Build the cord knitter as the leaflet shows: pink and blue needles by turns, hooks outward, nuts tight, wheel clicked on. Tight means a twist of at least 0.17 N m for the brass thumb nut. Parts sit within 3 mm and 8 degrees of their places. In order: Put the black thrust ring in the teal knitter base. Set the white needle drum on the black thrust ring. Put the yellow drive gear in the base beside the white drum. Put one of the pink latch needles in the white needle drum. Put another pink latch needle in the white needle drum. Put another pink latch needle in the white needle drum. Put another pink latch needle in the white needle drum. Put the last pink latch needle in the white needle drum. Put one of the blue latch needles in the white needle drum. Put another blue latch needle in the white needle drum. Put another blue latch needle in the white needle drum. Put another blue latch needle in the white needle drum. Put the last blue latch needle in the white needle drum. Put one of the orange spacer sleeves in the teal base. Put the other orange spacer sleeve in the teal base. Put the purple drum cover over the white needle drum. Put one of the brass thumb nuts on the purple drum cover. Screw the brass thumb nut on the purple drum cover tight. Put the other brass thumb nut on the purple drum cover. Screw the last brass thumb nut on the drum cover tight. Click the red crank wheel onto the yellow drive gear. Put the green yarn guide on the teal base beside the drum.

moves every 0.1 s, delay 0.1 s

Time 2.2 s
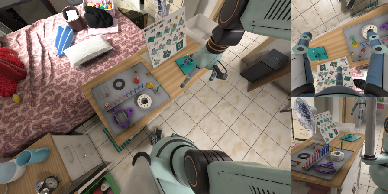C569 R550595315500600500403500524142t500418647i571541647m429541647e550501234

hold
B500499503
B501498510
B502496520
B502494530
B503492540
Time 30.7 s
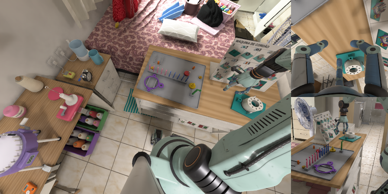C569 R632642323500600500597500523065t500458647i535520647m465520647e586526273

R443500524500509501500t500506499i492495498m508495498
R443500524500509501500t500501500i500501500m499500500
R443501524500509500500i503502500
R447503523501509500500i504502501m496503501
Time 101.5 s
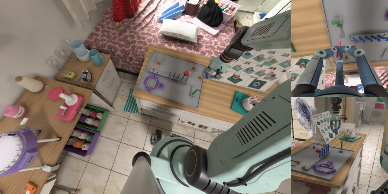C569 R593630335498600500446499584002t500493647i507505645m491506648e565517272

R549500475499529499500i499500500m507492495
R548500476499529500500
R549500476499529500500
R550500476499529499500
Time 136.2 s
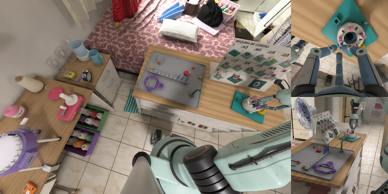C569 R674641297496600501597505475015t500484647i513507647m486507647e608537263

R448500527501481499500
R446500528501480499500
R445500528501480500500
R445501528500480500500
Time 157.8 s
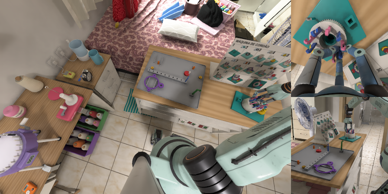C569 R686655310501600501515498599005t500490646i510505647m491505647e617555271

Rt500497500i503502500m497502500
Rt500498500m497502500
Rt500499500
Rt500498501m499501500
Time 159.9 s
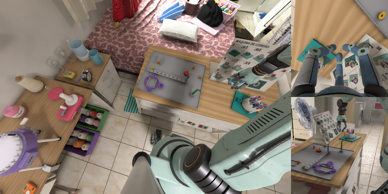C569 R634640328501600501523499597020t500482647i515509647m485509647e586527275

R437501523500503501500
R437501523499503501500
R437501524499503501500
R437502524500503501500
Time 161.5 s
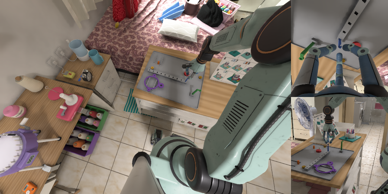C569 R574649350500600501533500594020t500482647i515509647m485509647e561527286

R499524500
R500522500
R500515500
R500507500
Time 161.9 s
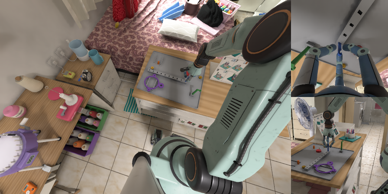C569 R574658350500600500533500594020t500482647i515509647m485509647e562531290

hold
hold
Rt500506500i496497500m505498500
hold
Rt500506500i496497500m505497500
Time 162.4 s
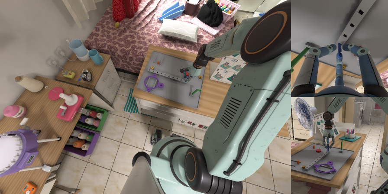C569 R574659350500600501533500594018t500483647i515509647m485508647e562532291

Rt500506500i495497500m505497500
Rt500505500i495498500m505497500
Rt500506500i495497500m505497500
R500499500t500502499i497498498m503498498
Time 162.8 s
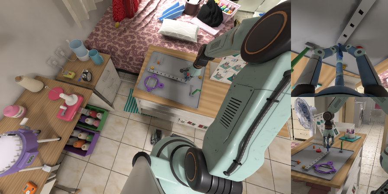C569 R574659350500600501533500594005t500491647i510505647m491506647e562532291

R500495500t500504497i493496495m507496495
R500488500
R500479500
R500474500i494498497
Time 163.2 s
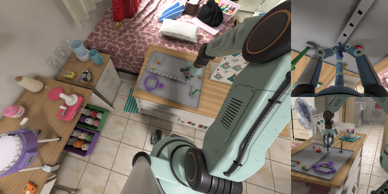C569 R574656350500600501533499594002t500492646i509504646m492504647e561531290

R500478500
R500484500
R500491500
hold
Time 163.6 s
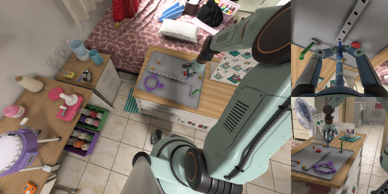C569 R574647350500600501533499594002t500492646i509505646m492504647e561526286

hold
hold
R500493500
R501485500
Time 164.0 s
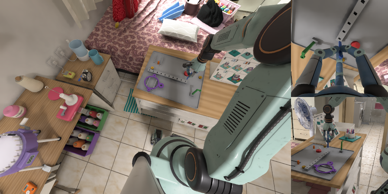C569 R574646349500600501533500594002t500492646i509505646m492504647e560526285

R503472498500501500500
R508464497500502500500
R521469491500506500500
R535482485500509500500m506498497
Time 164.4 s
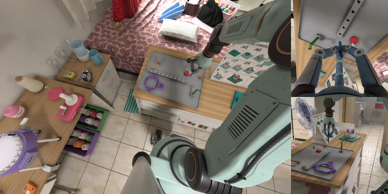C569 R577633349500600501535499594002t500492646i509505646m492504647e560521280

R547492481499512500500
R554498478499514500500
R556501477500515500500
R556501477500515499500
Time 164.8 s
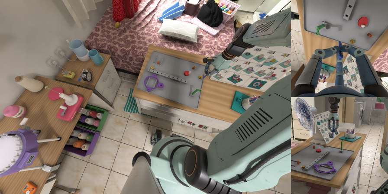C569 R598630340499600501552500585002t500492646i509505646m492505647e566519274

R556500477500515499500
R556500477500515499500
R557501477500515499500
R557501476500514499500
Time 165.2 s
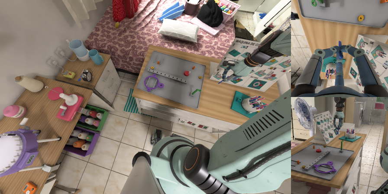C569 R623630330500600501570499571002t500492646i509505646m492505647e576520272

R556500477500514499500
R556500477500515500500
R557501477500515500500
R557501477500515499500
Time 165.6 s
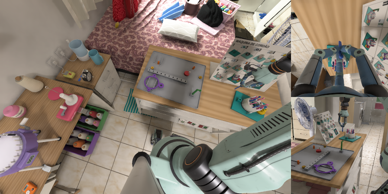C569 R647630320499600502584500554002t500492646i509505646m492505647e588525270

R556501477500515499500
R556500477500515499500
R556500477500514499500
R556501477500514499500
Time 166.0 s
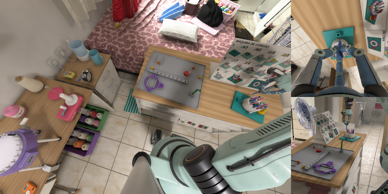C569 R672630311500600502594499534002t500492646i509505646m492505647e602533268

R549504480500513499500
R540509484500511499500
R525519490500507499500
R512527496m507498497
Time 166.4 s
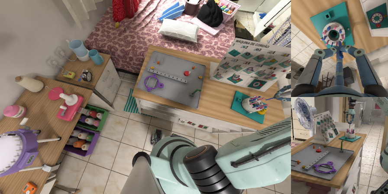C569 R691633303501600502599499517002t500492646i509505646m492505647e615546265

R504525499
R500519500
R499510500
hold
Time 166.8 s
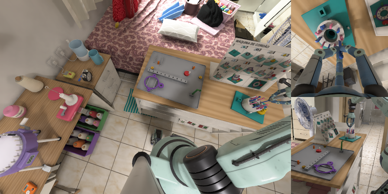C569 R693643302501600501599499516002t500492646i509505646m492505647e618552265

R500500500501501500500
hold
R500500500500500500500
hold
R500499500499500498500
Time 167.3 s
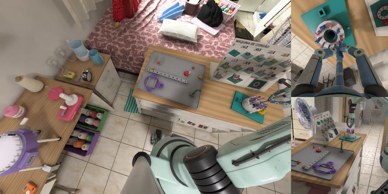C569 R693643302501600502599499515002t500492646i509505646m492505647e618552265

R500499500499500497500
R499502500499500498500
R499505500
R500506500
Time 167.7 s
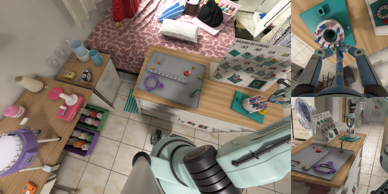C569 R693643302504600501599496515002t500492646i509505646m492505647e617550266

R500506500
R500504500
hold
hold
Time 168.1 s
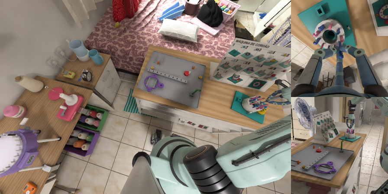C569 R693646302504600501599496515002t500492646i509505646m492505647e618551266

R500506500
R500512500t500502499i493499497m508498496
R500517500
R500519500
